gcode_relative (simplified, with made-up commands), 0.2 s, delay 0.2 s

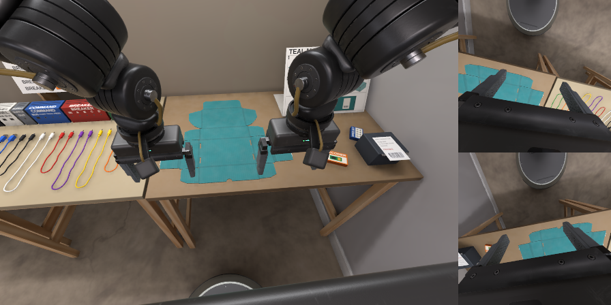R 351 -163 275, 0 0 -100, 0 100 0, 110. L 371 107 260, 0 0 -100, 0 100 0, 110. Base. Camera 126 -10 611, 63 -7 -77, -11 -99 0

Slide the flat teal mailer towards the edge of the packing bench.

M100 (base) -2.9 0.1 -3.1
